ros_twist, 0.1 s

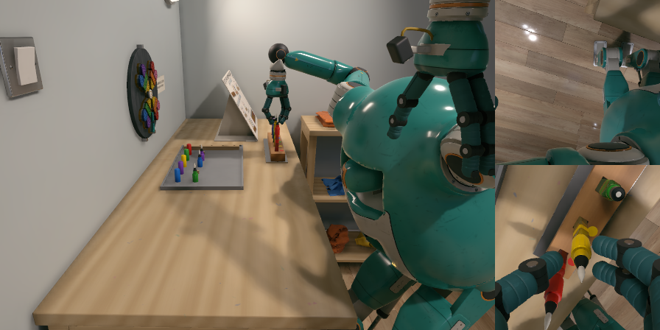R 159 -570 141, 1 0 -100, -95 -31 -1, 23, tips 0 -20 145, 12 20 147, -12 20 146. L 242 285 309, 0 0 -100, 0 -100 0, 126, tips 0 75 145, 12 -74 147, -12 -74 147. Base. Camera 580 646 441, -23 -91 -35, -97 25 0

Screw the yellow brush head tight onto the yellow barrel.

right_twist: {linear: {x: -0.005, y: 0.003, z: 0.002}, angular: {x: 0.03, y: 0.04, z: 1.97}}
right_gripper: {position: 0.023}
right_thumb: {thumb_x: 0.000, thumb_y: 0.000, thumb_z: 0.000}
right_index: {index_x: 0.000, index_y: 0.000, index_z: 0.000}
right_middle: {middle_x: 0.000, middle_y: 0.000, middle_z: 0.000}
left_twist: {linear: {x: 0.000, y: 0.000, z: 0.000}, angular: {x: 0.00, y: 0.00, z: 0.00}}
left_gripper: {position: 0.126}
left_thumb: {thumb_x: 0.000, thumb_y: 0.000, thumb_z: 0.000}
left_index: {index_x: 0.000, index_y: 0.000, index_z: 0.000}
left_middle: {middle_x: 0.000, middle_y: 0.000, middle_z: 0.000}
cmd_vel: {linear: {x: 0.000, y: 0.000}, angular: {z: 0.00}}
